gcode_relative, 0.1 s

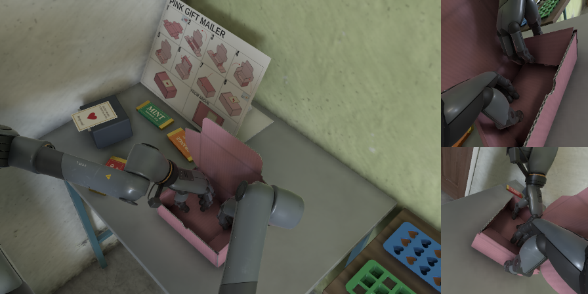R 557 -101 50, 0 0 -100, -2 100 1, 41, tips 17 18 124, 26 75 125, 6 77 124, -15 73 121. L 541 36 18, -1 0 -100, -89 46 1, 26, tips 16 -25 123, 25 -67 124, 6 -68 124, -15 -70 121. Base. Camera 137 -507 1024, 44 49 -75, 74 -68 0

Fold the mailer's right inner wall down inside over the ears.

T1 G91 G1 X0.1 Y-0.6 Z-0.3 A0.0 B0.0 C0.0 S29.4
T1 M100 (thumb) 0.0 1.6 -0.1
T1 M100 (index) -1.1 -1.7 -0.1
T1 M100 (ring) 0.1 -1.5 -1.0
T2 G91 G1 X0.0 Y0.0 Z0.0 A0.0 B0.0 C0.0 S24.1
